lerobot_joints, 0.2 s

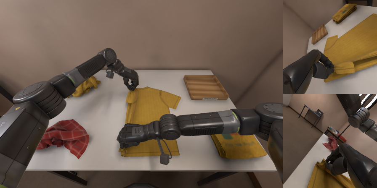R joints 75 34 -103 118 70 -15 -6, 309 77 827, 0 43 -90, 0 90 43, 0, tips 16 35 123, 22 48 125, 3 46 125, -12 47 122, -28 49 110. L joints 82 16 -76 48 106 -69 -60, 615 55 870, 1 0 -100, -10 99 0, 0, tips 15 -40 124, 21 -53 126, 5 -51 125, -12 -47 122, -27 -49 109. Torso joints 256. Base. Head 0 42. Camera 113 0 1346, 69 0 -72, 0 -100 0
{"right_j1.pos": 74.8, "right_j2.pos": 34.4, "right_j3.pos": -103.3, "right_j4.pos": 117.7, "right_j5.pos": 69.6, "right_j6.pos": -14.7, "right_j7.pos": -6.4, "right_grip.pos": 0, "right_thumb_x.pos": 15.5, "right_thumb_y.pos": 34.9, "right_thumb_z.pos": 123.3, "right_index_x.pos": 21.7, "right_index_y.pos": 48.5, "right_index_z.pos": 125.0, "right_middle_x.pos": 3.4, "right_middle_y.pos": 45.6, "right_middle_z.pos": 124.7, "right_ring_x.pos": -12.5, "right_ring_y.pos": 47.2, "right_ring_z.pos": 122.0, "right_little_x.pos": -28.0, "right_little_y.pos": 49.1, "right_little_z.pos": 109.5, "left_j1.pos": 82.3, "left_j2.pos": 16.3, "left_j3.pos": -76.5, "left_j4.pos": 48.0, "left_j5.pos": 105.9, "left_j6.pos": -68.7, "left_j7.pos": -60.1, "left_grip.pos": 0, "left_thumb_x.pos": 15.3, "left_thumb_y.pos": -40.4, "left_thumb_z.pos": 123.7, "left_index_x.pos": 20.9, "left_index_y.pos": -52.8, "left_index_z.pos": 126.2, "left_middle_x.pos": 5.1, "left_middle_y.pos": -50.9, "left_middle_z.pos": 125.4, "left_ring_x.pos": -12.5, "left_ring_y.pos": -47.2, "left_ring_z.pos": 121.9, "left_little_x.pos": -27.3, "left_little_y.pos": -48.8, "left_little_z.pos": 108.7, "t1.pos": 256.3, "forward.pos": 0.0, "left.pos": 0.0, "turn_left.pos": 0.0, "pan.pos": 0.0, "tilt.pos": 41.9}

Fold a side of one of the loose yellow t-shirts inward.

{"right_j1.pos": 73.7, "right_j2.pos": 31.9, "right_j3.pos": -100.9, "right_j4.pos": 117.0, "right_j5.pos": 66.6, "right_j6.pos": -18.5, "right_j7.pos": -2.5, "right_grip.pos": 0, "right_thumb_x.pos": 20.7, "right_thumb_y.pos": 72.1, "right_thumb_z.pos": 103.3, "right_index_x.pos": 18.2, "right_index_y.pos": 26.1, "right_index_z.pos": 113.1, "right_middle_x.pos": 4.9, "right_middle_y.pos": 35.4, "right_middle_z.pos": 118.1, "right_ring_x.pos": -12.5, "right_ring_y.pos": 47.1, "right_ring_z.pos": 122.0, "right_little_x.pos": -27.8, "right_little_y.pos": 49.8, "right_little_z.pos": 109.5, "left_j1.pos": 82.5, "left_j2.pos": 20.4, "left_j3.pos": -75.2, "left_j4.pos": 50.2, "left_j5.pos": 106.1, "left_j6.pos": -70.5, "left_j7.pos": -60.4, "left_grip.pos": 0, "left_thumb_x.pos": 20.6, "left_thumb_y.pos": -78.5, "left_thumb_z.pos": 100.7, "left_index_x.pos": 18.9, "left_index_y.pos": -27.1, "left_index_z.pos": 112.9, "left_middle_x.pos": 5.0, "left_middle_y.pos": -39.9, "left_middle_z.pos": 118.3, "left_ring_x.pos": -12.5, "left_ring_y.pos": -47.8, "left_ring_z.pos": 121.9, "left_little_x.pos": -27.2, "left_little_y.pos": -48.9, "left_little_z.pos": 108.8, "t1.pos": 256.3, "forward.pos": 0.1, "left.pos": 0.0, "turn_left.pos": 0.0, "pan.pos": -0.2, "tilt.pos": 41.9}
